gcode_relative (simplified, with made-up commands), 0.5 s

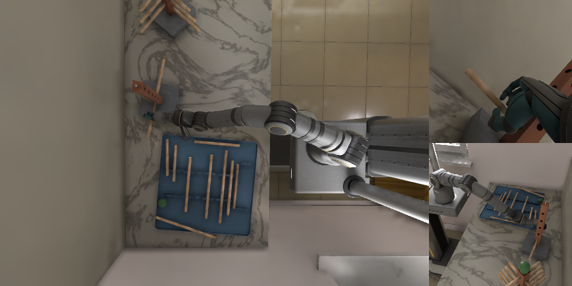R 750 -118 88, 65 -12 -75, 74 -12 66, 11, tips 14 22 90, 14 56 91, 5 36 58. Base. Camera 519 -45 1106, -3 3 -100, -100 0 3

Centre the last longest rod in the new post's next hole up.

G91 G1 X-35.5 Y37.5 Z38.7 A3.4 B5.1 C1.4 S10.5
M100 (middle) 0.0 0.3 2.5
